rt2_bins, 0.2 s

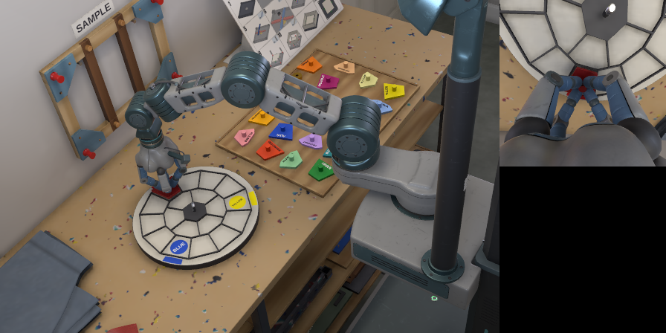R 680 235 51, 0 0 -100, 65 76 0, 10, tips 0 -14 156, 14 0 156, 0 14 156, -14 0 156. Base. Camera -376 1017 1388, 48 -50 -72, -80 -58 -13

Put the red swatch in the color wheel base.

0 128 128 124 129 129 129 255 128 128 128 128 128 128 128 128 128 128 128 128 128 128 128
